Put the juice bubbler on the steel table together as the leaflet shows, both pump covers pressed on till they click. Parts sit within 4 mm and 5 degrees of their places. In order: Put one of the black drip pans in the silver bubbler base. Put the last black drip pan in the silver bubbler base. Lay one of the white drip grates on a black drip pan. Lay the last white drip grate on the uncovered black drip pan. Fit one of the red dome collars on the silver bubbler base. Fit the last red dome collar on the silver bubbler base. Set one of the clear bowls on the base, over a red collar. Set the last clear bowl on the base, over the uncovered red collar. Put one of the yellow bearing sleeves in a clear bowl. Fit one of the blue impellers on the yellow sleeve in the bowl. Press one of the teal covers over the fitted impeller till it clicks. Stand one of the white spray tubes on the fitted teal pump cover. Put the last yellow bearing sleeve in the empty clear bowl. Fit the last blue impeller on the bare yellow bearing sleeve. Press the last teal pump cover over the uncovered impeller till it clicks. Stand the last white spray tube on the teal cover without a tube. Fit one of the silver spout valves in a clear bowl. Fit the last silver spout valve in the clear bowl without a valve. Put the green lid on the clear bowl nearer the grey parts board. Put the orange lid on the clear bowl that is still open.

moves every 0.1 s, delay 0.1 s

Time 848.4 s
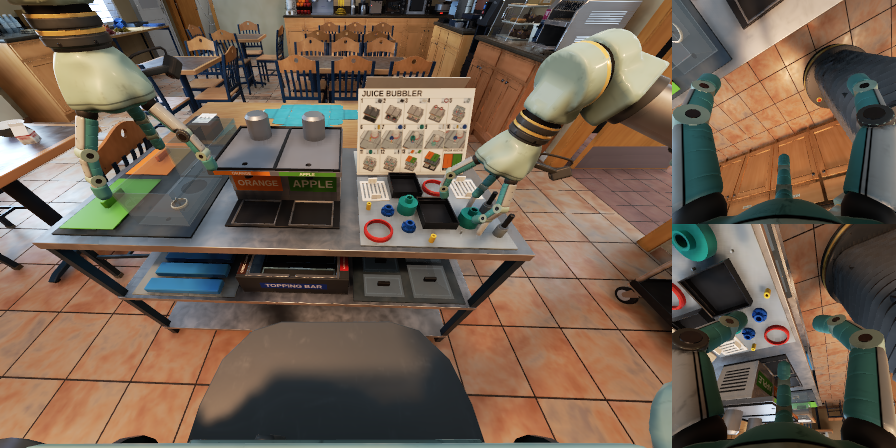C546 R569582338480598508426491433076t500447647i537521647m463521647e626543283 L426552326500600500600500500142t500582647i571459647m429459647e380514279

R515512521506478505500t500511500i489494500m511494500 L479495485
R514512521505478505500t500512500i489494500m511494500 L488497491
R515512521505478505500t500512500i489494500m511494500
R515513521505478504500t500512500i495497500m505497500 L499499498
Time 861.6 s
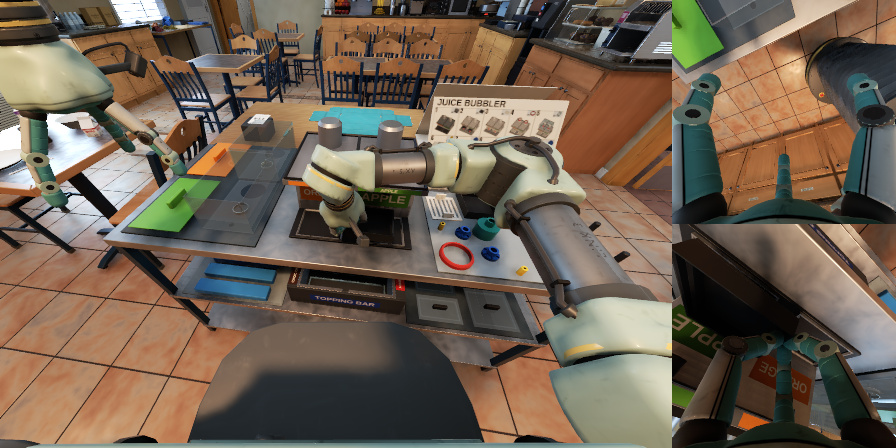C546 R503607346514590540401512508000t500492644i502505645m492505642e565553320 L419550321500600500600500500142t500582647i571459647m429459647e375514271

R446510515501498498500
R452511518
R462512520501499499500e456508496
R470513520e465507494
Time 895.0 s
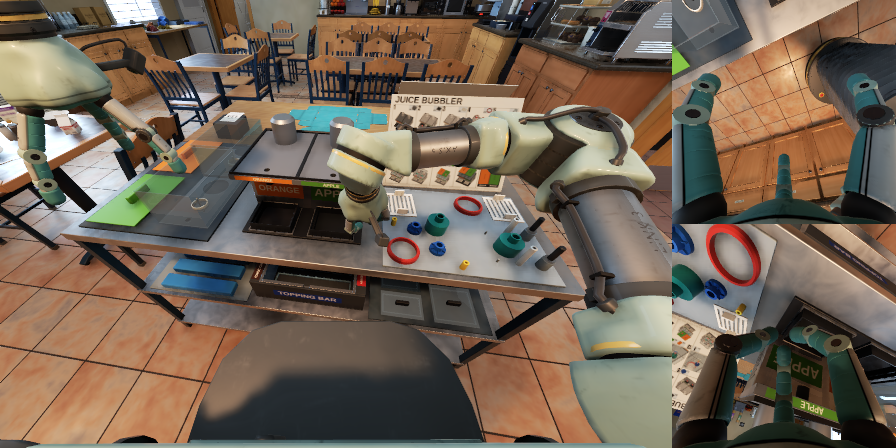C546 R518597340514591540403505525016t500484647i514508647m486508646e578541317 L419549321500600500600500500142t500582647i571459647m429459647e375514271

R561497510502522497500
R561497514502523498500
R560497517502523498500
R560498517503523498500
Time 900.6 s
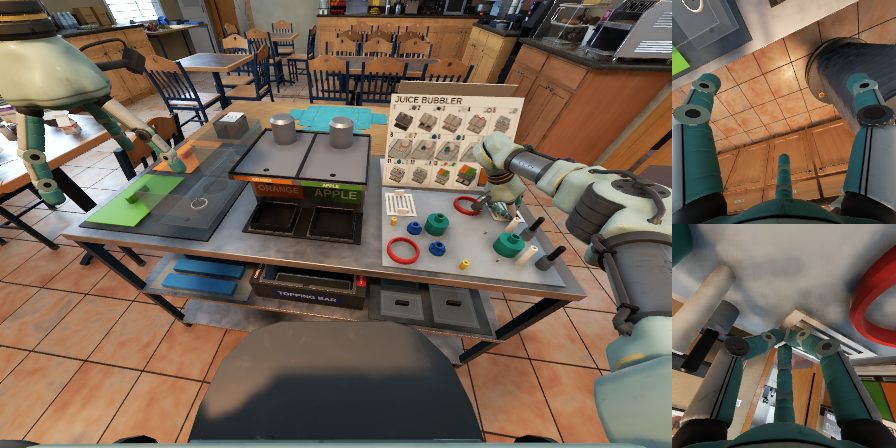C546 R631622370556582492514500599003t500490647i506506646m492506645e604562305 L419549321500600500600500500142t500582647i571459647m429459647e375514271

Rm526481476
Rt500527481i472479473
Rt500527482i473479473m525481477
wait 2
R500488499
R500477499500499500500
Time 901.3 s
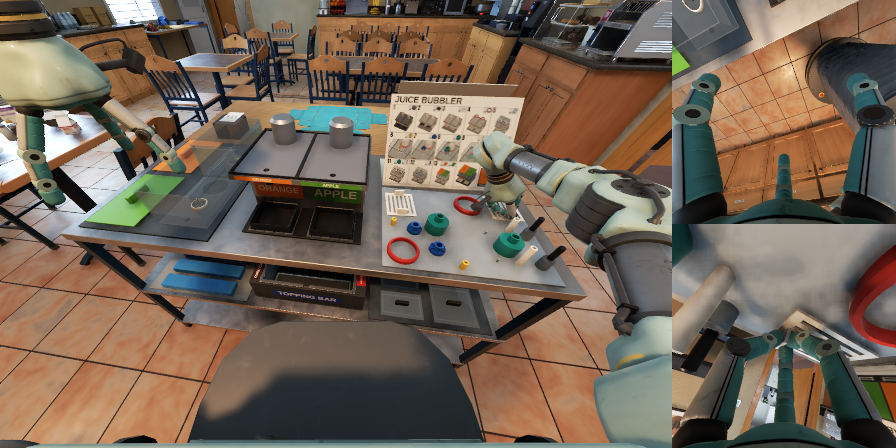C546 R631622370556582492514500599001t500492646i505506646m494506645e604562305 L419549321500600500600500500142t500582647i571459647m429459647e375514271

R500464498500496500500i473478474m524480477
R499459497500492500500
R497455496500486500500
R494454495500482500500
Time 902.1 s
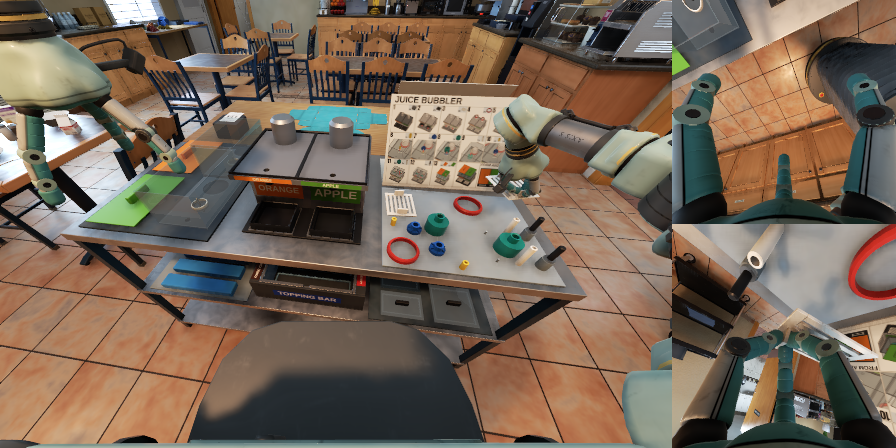C546 R627598369556582508485500599000t500491647i505506646m494506645e615546296 L419549321500600500600500500142t500582647i571459647m429459647e375514271

R452497480500479500500
R449499479500479500500t500528481i475477474m523479478e506496493
R448500479499478500500e503496496
R449500479499478500500e501496498
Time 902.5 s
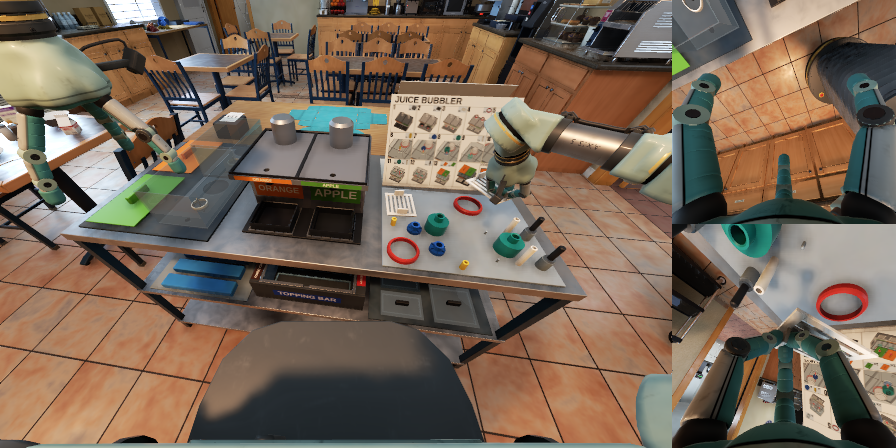C546 R611596363553582523460500592000t500491647i505506646m494506645e620544291 L419549321500600500600500500142t500582647i571459647m429459647e375514271

R449499479499478501500e500499500
R449499479500479501500e498499502
R449499479500479501500e495499505
R450500479500478500500e493499507
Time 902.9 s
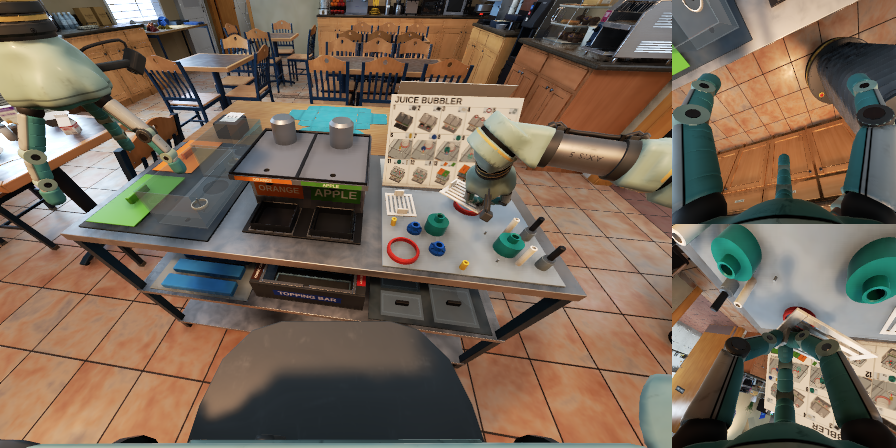C546 R592596356545582536437500577000t500491647i505506646m494506645e620543290 L419549321500600500600500500142t500582647i571459647m429459647e375514271

R450500479500478500500i476477475m522479479e491499509
R450500479500478500500
R449500479499478501500
R449500480499478501500
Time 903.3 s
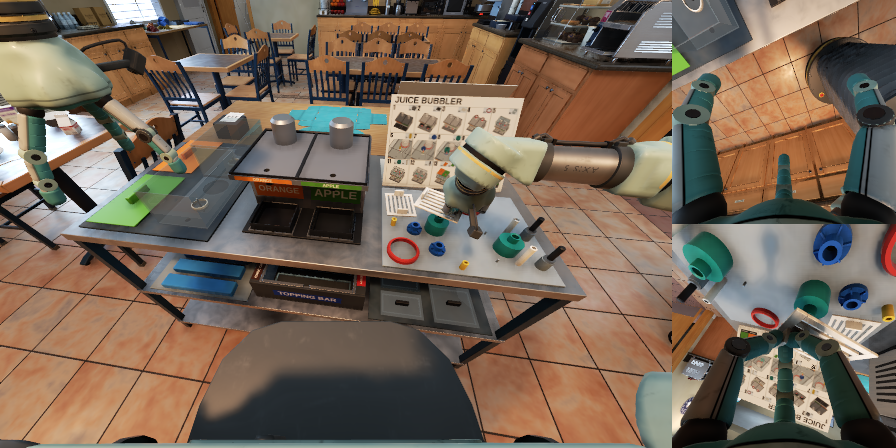C546 R574597349534582547418501558000t500491647i505506646m494506645e618542293 L419550321500600500600500500142t500582647i571459647m429459647e375514271

R450500480499479501500
R452500480500479500500
R457500482500481500500t500528480i476476475m521479479
R462499484500483500500
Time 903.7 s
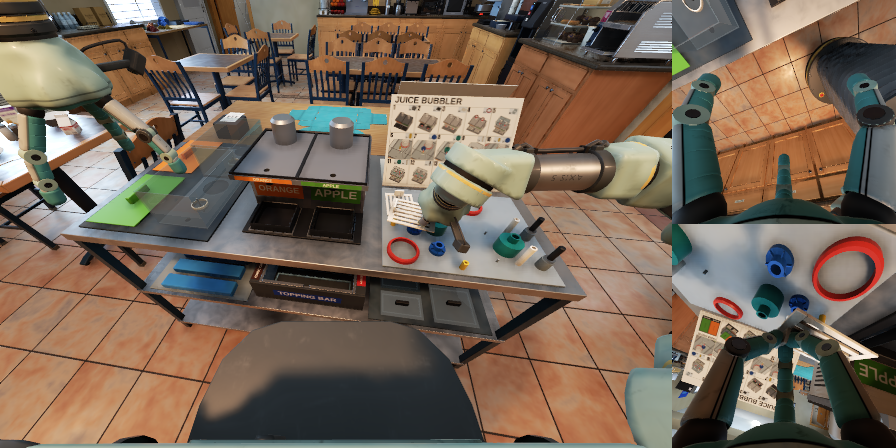C546 R555597343520582553406501534000t500491647i505506646m494506645e612542298 L419550321500600500600500500142t500582647i571459647m429459647e375514271

R470499488500487501500
R478499490500490501500e490499507
R488499494i477476475m520478479
R495499497
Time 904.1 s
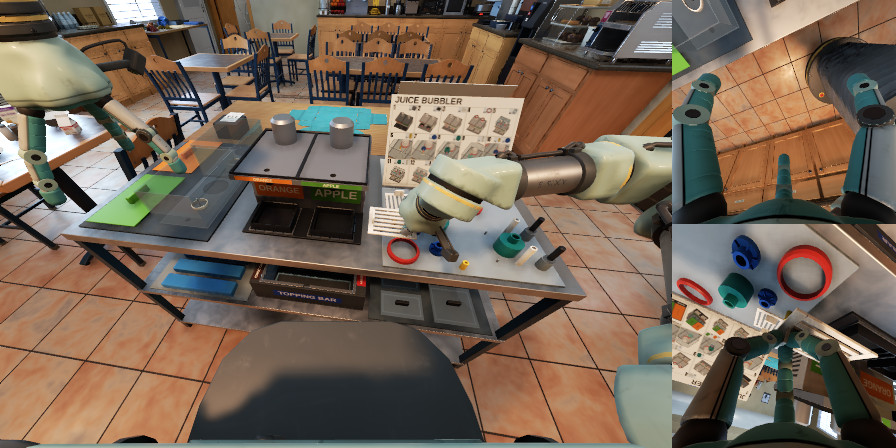C546 R543597338510582556401500517000t500491647i505505646m494506645e607542302 L419550321500600500600500500142t500582647i571459647m429459647e375514271

hold
hold
Ri477476476m519479480
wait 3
R502499499
hold
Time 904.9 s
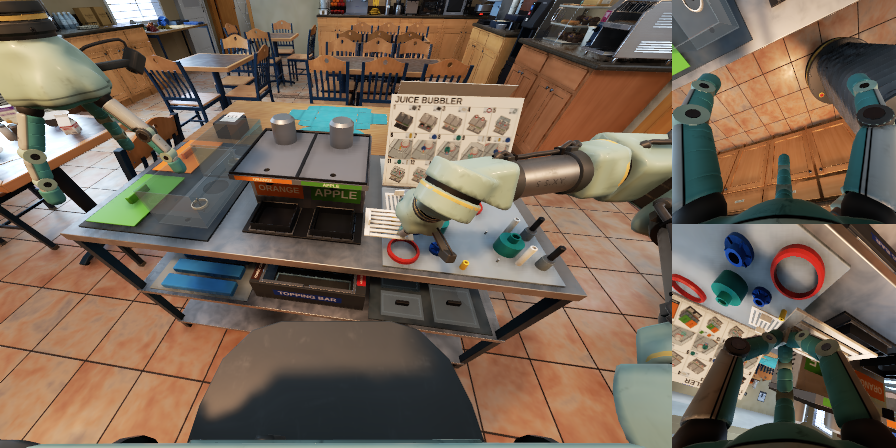C546 R542597338509582556401500515000t500491647i505505646m494505645e606542303 L419549321500600500600500500142t500582647i571459647m429459647e375514271

Ri478476477m518478481
hold
hold
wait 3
R490500502t501529479i479475477m517478482
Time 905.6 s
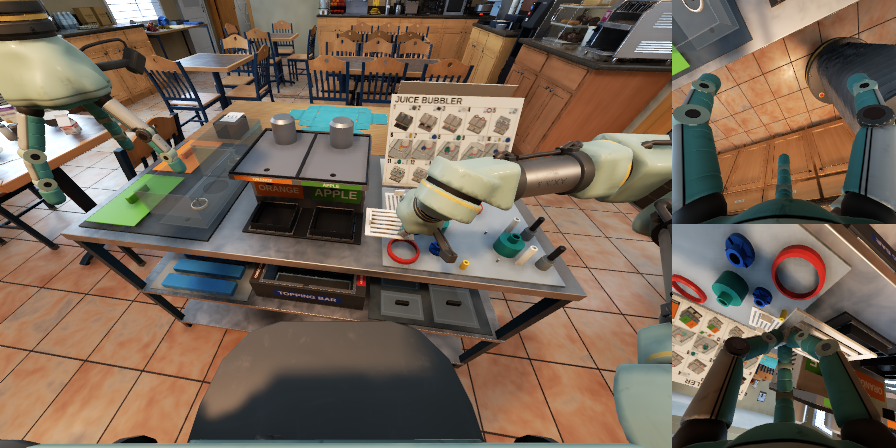C546 R542597338509582556401500515000t500491647i505505646m494505645e607542302 L419549321500600500600500500142t500582647i571459647m429459647e375514271

R478501505501499500500
R464502508502499501500
R455503510503500501500
R447504512503500502500
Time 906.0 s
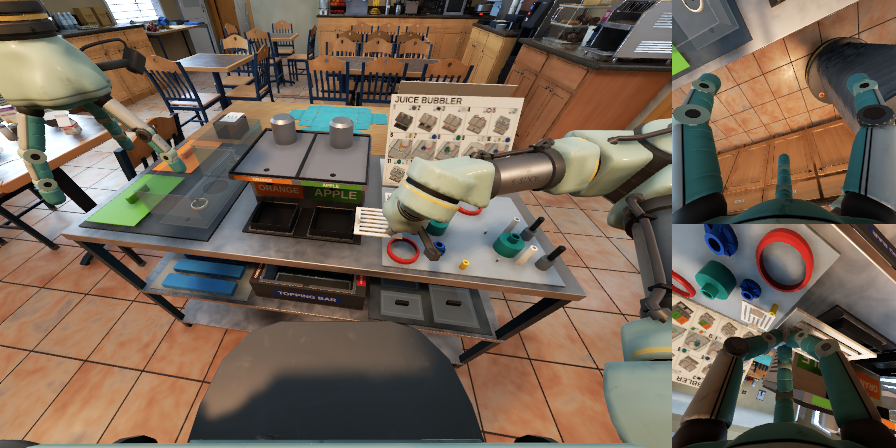C546 R534598340508582557401500514000t500490647i505505646m493505645e600542307 L419549321500600500600500500142t500582647i571459647m429459647e375514271

R441505514503500502500
R438505515503500502500t501530479i480475478e439506523
R436505515504500502500e436504519
R436505515t501530479m516478483
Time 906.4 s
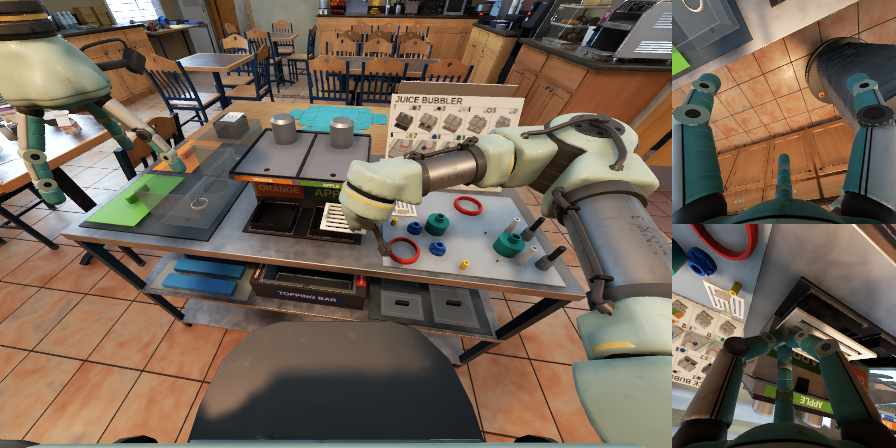C546 R513600346507580560401497515000t500490647i505505646m494505645e581544316 L419549321500600500600500500142t500582647i571459647m429459647e375514271

R436506515503499502500
R437506515503499502500
R438506515504499502500
R441507518504500502500
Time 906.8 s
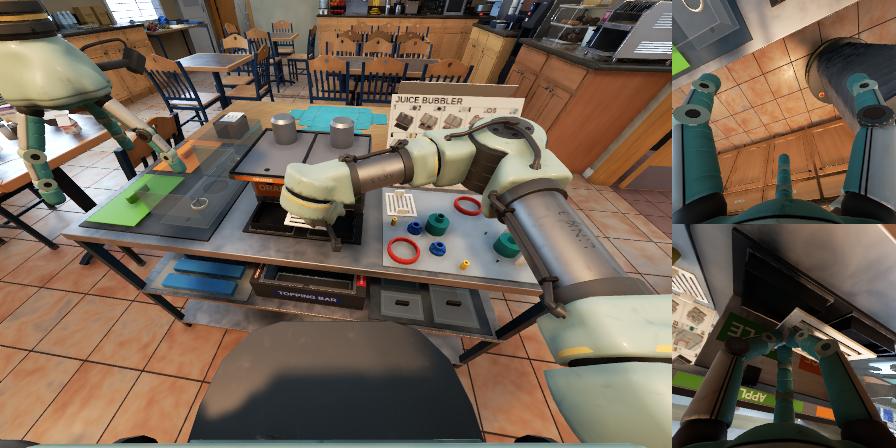C546 R490603352505578563401495514000t500490647i505505646m493505645e558546320 L419549321500600500600500500142t500582647i571459647m429459647e375514271

R445510521503500502500
R455512523
R465513523i481475478m515478483
R475511520
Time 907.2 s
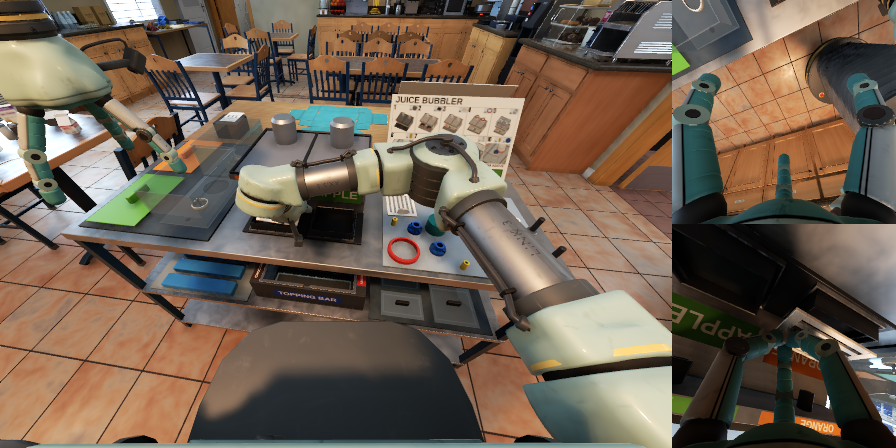C546 R471607360505576565401494515000t500490647i505505646m493505645e539552320 L419550321500600500600500500142t500582647i571459647m429459647e376514271

R483509516
R491505509
hold
Ri481475479m514477484
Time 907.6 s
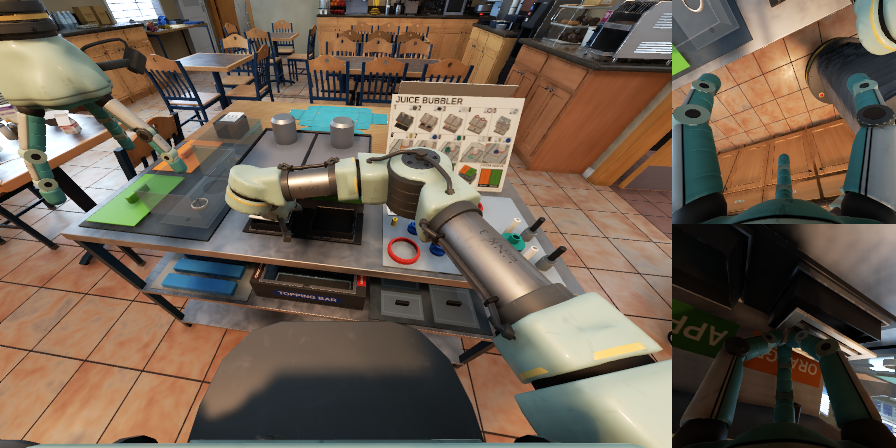C546 R464610365504576565401494514000t500490647i505505646m493505645e532557319 L419549321500600500600500500142t500582647i571459647m429459647e376514271

hold
hold
R501498499
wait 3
Rt501530478i482475479
hold
hold
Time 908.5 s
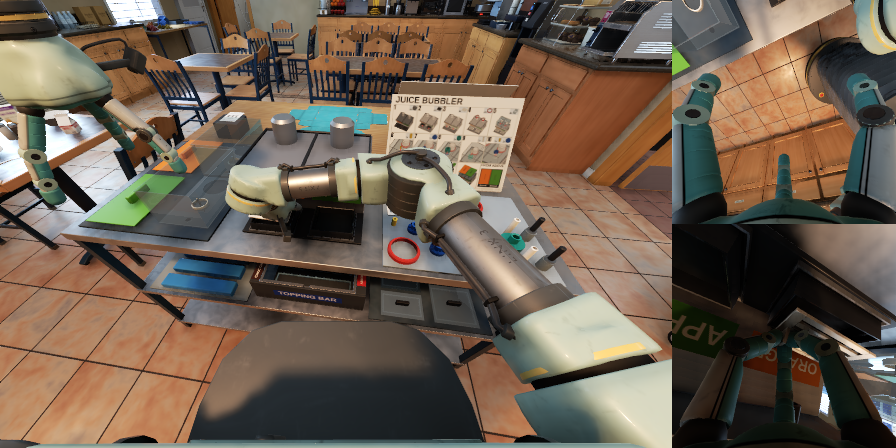C546 R464610365504576565401493514000t500490647i505504646m493504645e532557319 L419549321500600500600500500142t500582647i571459647m429459647e376514271

R501499499
R502501501499499500500
R502503502498498500500
R502505501
R501506500
R501506499
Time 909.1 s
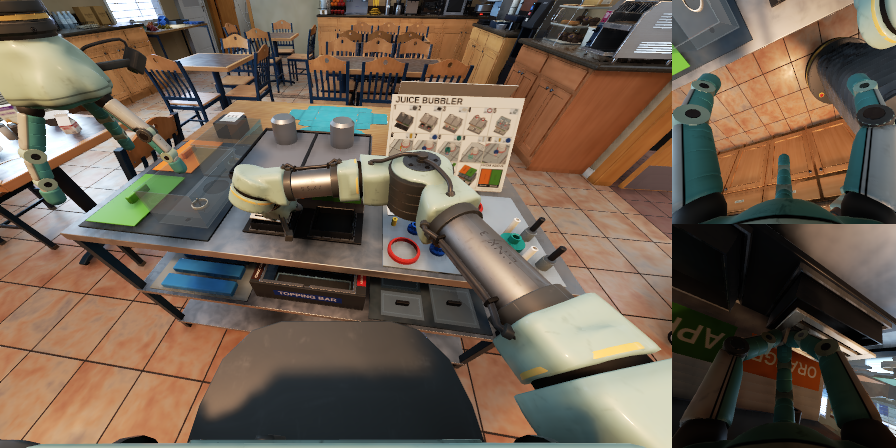C546 R465612366503577564401494512000t500490647i505504646m493504645e532558319 L419549321500600500600500500142t500582647i571459647m429459647e376514271

R502504497
R504501495
R504501496498500499500
R502501498496500497500
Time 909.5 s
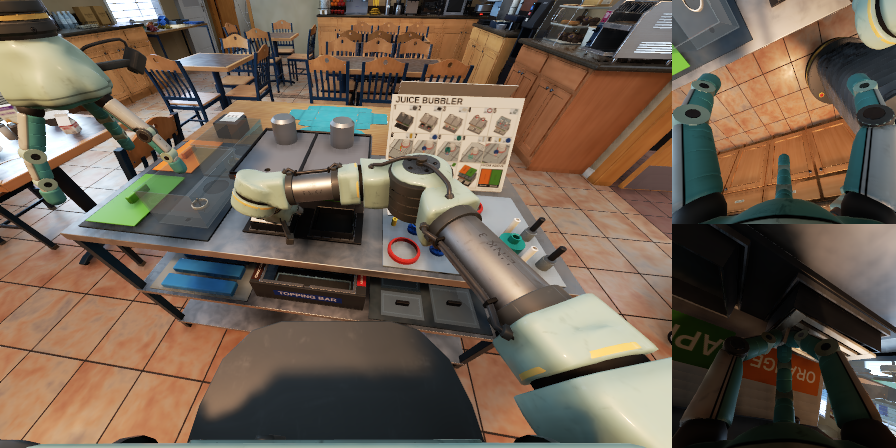C546 R465614365503577564401494512000t500490647i505504646m493504645e533559319 L419549321500600500600500500142t500582647i571459647m429459647e376514271

R500503501494501496500
R498502501493500495500
R499502501494500496500t501531478
R500502501
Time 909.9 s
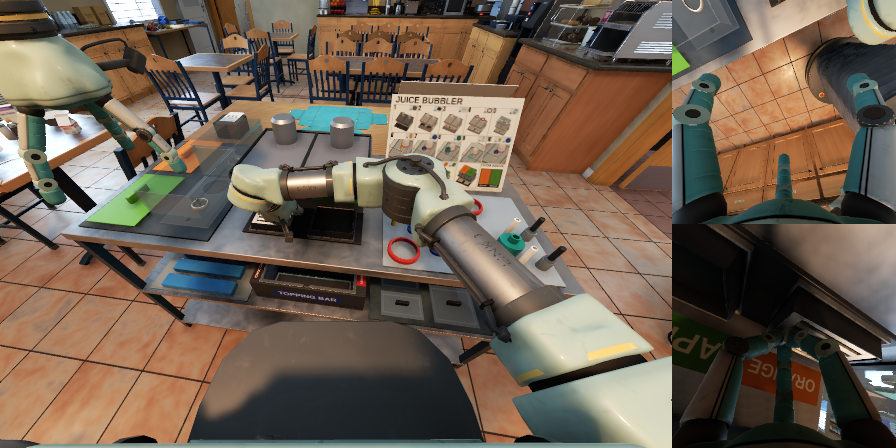C546 R465615366507581558401500513000t500490647i505504646m493504645e530559318 L419549321500600500600500500142t500582647i571459647m429459647e376514271

hold
R501501499
hold
hold
R501499499t501523485i486482486m511484489
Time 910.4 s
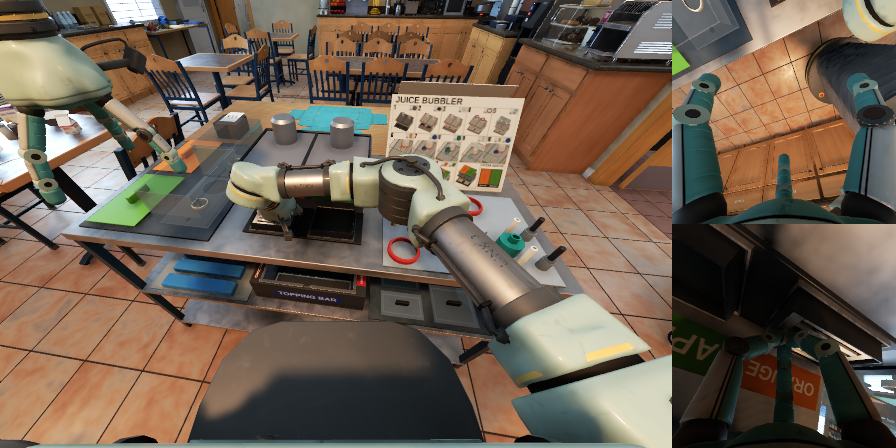C546 R465616366508582556401501513001t500490647i505505646m493505645e528559318 L419549321500600500600500500142t500582647i571459647m429459647e376514272

R501498499t500507497i496494497m503495498
Rt500499500i501500500m499500500
R501497499t500498500i502501500m498501500
R501496499t500497499i503501499m497501499
R501495499t500496500i505502500m496502500
R501495499t500495499i509503500m493503501
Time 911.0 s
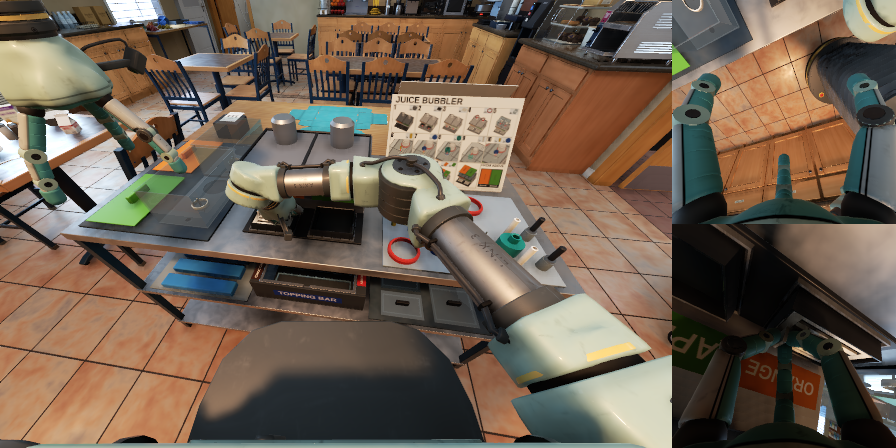C546 R465616366508582556401501513006t500487647i507506646m491506645e529559318 L419549321500600500600500500142t500582647i571459647m429459647e376514271

Rt500497500i507502501
Rm497501501
hold
hold
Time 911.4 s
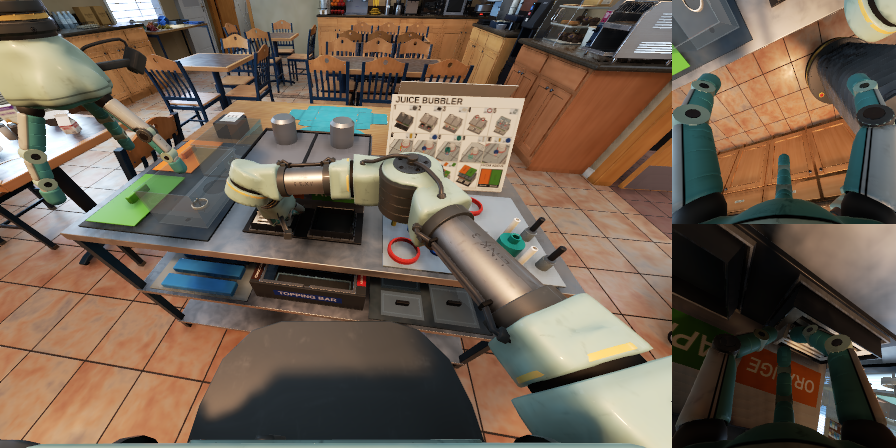C546 R465615366508582556401501513019t500482647i515508646m485509646e529558318 L419549321500600500600500500142t500582647i571459647m429459647e376514271

R500490493
R499481487
R498470480
R500465476t500501500i499500500
R506466474500497500500
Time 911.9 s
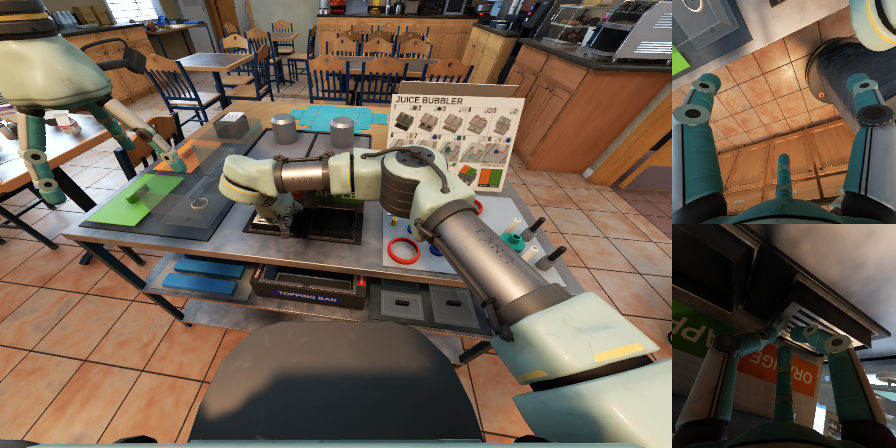C546 R464610362508582556401501513019t500482647i515508647m485509646e529554318 L419549321500600500600500500142t500582647i571459647m429459647e376514271

R516471474500493500500
R530481477500487500500
R542489480500482500500m501500500
R550495482499479500500
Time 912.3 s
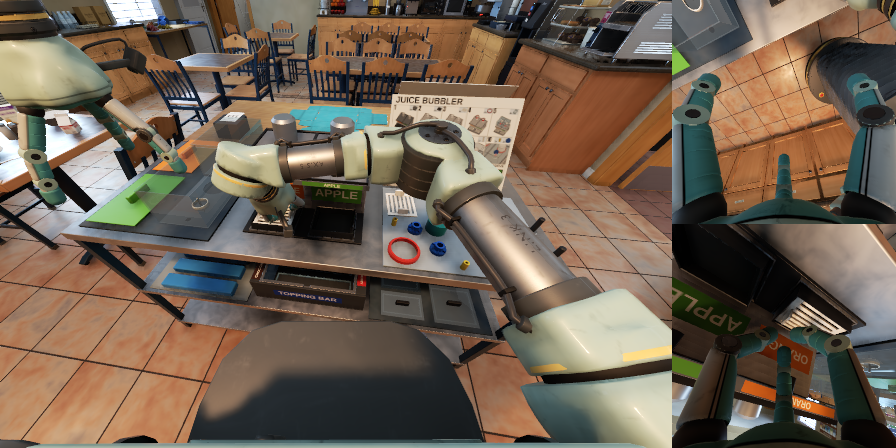C546 R468599354504582557400501505017t500483647i514508646m485509646e537546319 L419549321500600500600500500142t500582647i571459647m429459647e376514272

R552497481499478500500
R551497481499478500500
R550497481500478500500
R550497484500478500500e573507487
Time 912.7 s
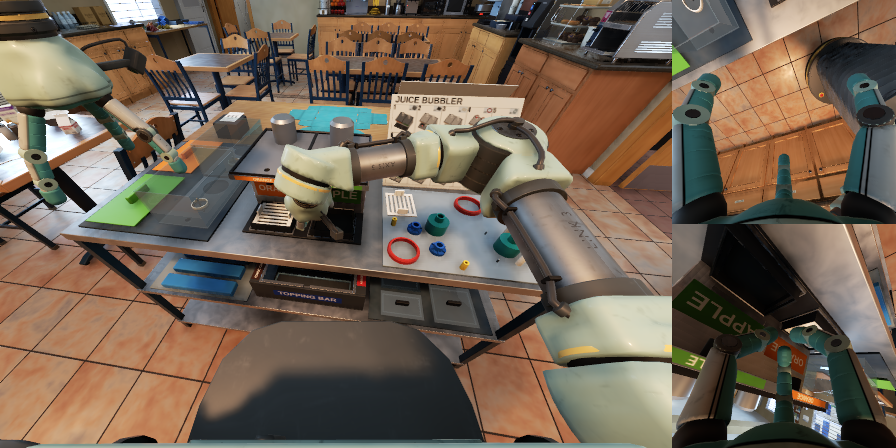C546 R485598347489582556402501479017t500483647i514508646m486509646e562546320 L419549321500600500600500500142t500582647i571459647m429459647e375514271

R550497486500478500500
R550497491499478500500
R548497496499478500500
R546496503500478500500
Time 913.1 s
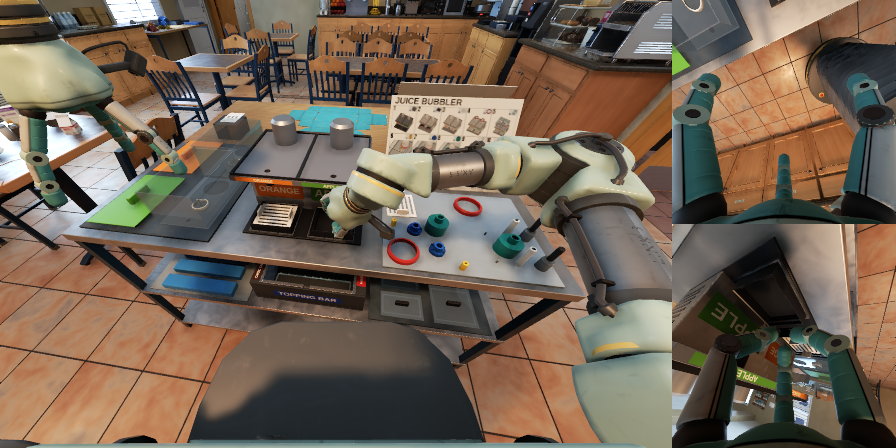C546 R502598342474582551412501453017t500483647i514508646m486509646e588550314 L419550321500600500600500500142t500582647i571459647m429459647e375514271

R545497508500478500500
R544497514500478500500
R543497520500478500500
R541497526500478500500
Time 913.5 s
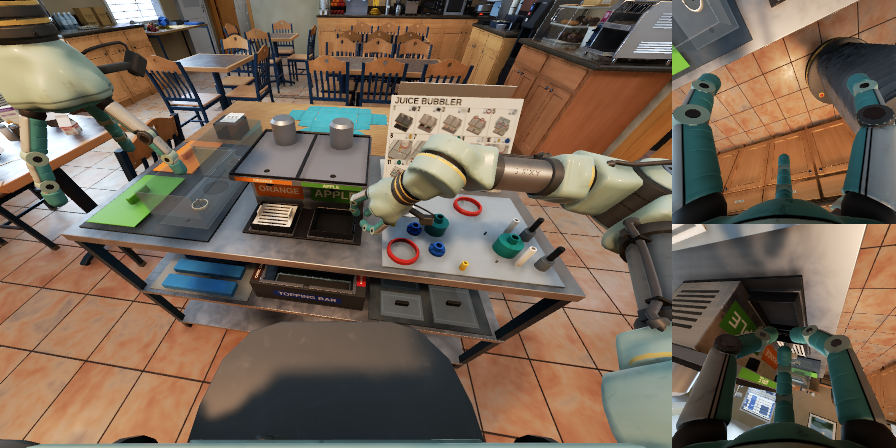C546 R518597344461582541428501431017t500483647i514508646m486509646e608554303 L419550321500600500600500500142t500582647i571459647m429459647e375514271

R539497531500478500500
R538496535500478500500
R538496537500477500500
R538496537500477501500
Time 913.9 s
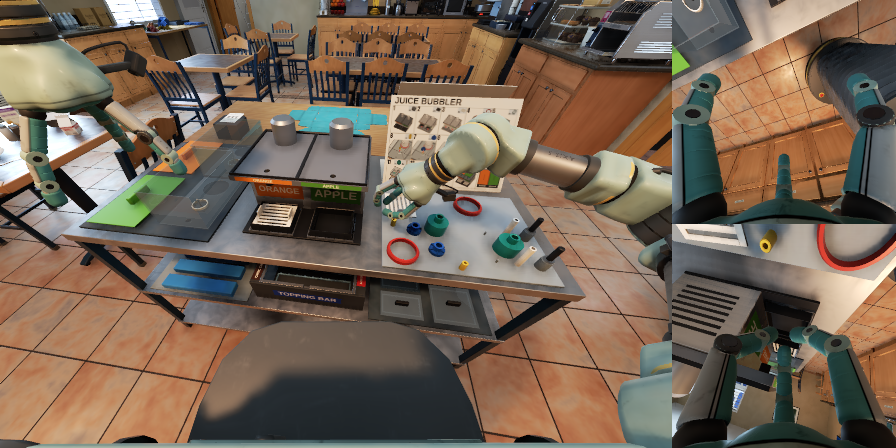C546 R532597354452583529449500414017t500483647i514508646m486509646e616555296 L419550321500600500600500500142t500582647i571459647m429459647e375514271

R537497536500477500500
R534502534501478500500
R531507531501479500500
R525515525501483500500
